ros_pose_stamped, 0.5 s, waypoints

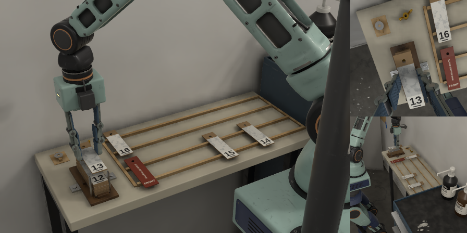R 464 318 97, 0 -1 -100, 0 -100 1, 35. Base. Camera -452 579 738, 76 -41 -51, -48 -88 -1
pose: {position: {x: 0.4645, y: 0.3180, z: 0.0968}, orientation: {x: 1.000, y: -0.002, z: 0.000, w: 0.004}}
gripper: {position: 0.0350}
base: {forward: 0.0000, left: 0.0000, turn_left: 0.000}

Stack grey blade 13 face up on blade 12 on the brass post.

pose: {position: {x: 0.4645, y: 0.3181, z: 0.0857}, orientation: {x: 1.000, y: -0.004, z: 0.001, w: 0.003}}
gripper: {position: 0.0262}
base: {forward: 0.0000, left: -0.0002, turn_left: 0.001}
